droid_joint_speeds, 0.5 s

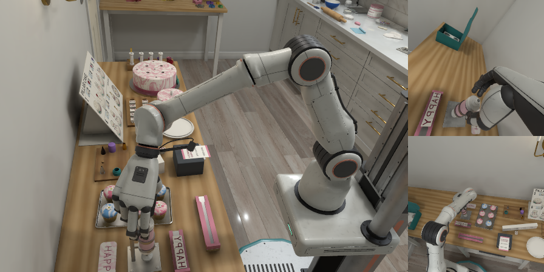R joints 0 25 97 27 65 -119, 634 131 988, 1 0 -100, 26 97 0, 55, tips 21 28 176, 34 105 178, 9 105 178, -14 57 94, -30 55 85. Torso joints 541. Base. Camera 579 708 1734, -11 -79 -60, -99 8 8

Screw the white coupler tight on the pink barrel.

[-0.02, 0.26, -0.41, -0.44, 0.67, -0.66, 0.59, 0.000, 0.000, 0.000, 0.000, 0.000, 0.000, 0.000, 0.000, 0.000, 0.000, 0.000, 0.000, 0.000, 0.000, 0.000, 0.000, 0.000, 0.000, 0.000]
